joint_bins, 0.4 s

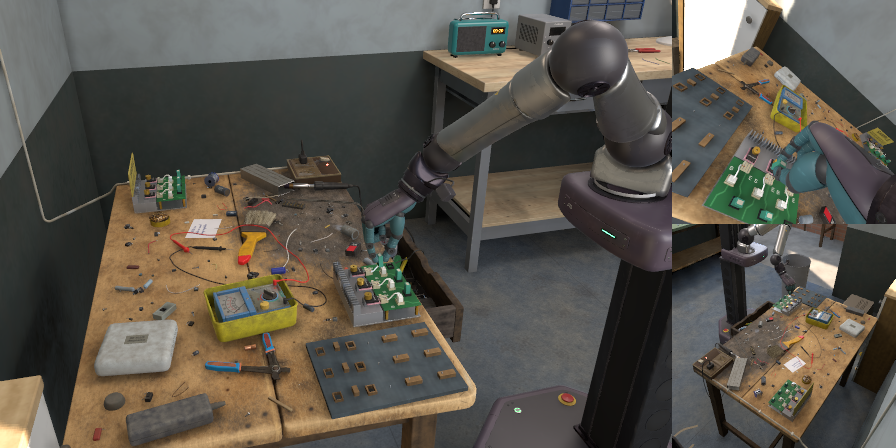R joints -31 58 -60 119 -57 -49 76, 521 -97 119, 4 0 -100, 100 -6 4, 0, tips 16 38 124, 17 57 126, 6 45 62, -10 43 56, -22 42 51. Torso joints 692. Base. Camera 860 867 714, -22 -86 -46, -97 25 -1

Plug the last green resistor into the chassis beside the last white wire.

165 148 132 129 139 98 100 0 128 128 128 128 128 128 128 128 128 128 128 128 128 128 128 129 128 128 128
